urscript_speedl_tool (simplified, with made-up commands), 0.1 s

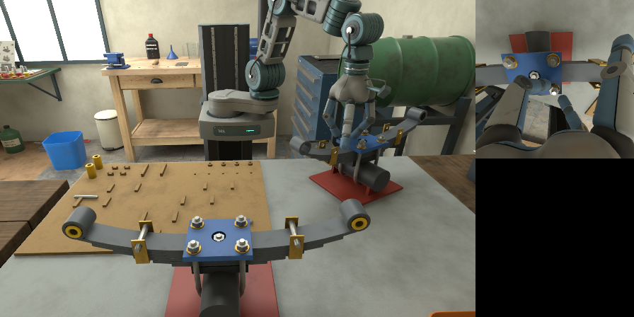R 294 317 753, 0 100 0, -94 0 34, 26, tips 0 -23 158, 121 0 141, 0 22 158, -124 0 139. Base. Camera 487, -1 46 89, 100 2 0

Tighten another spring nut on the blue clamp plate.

speedl(in_tool([-0.003, 0.000, -0.053, 0.00, 0.00, 0.00]), a=5)
rq_move(221)
set_thumb([0.000, 0.000, 0.000])
set_index([0.000, 0.000, 0.000])
set_middle([0.000, 0.000, 0.000])
set_ring([0.000, 0.000, 0.000])
set_base([0.000, 0.000, 0.00])
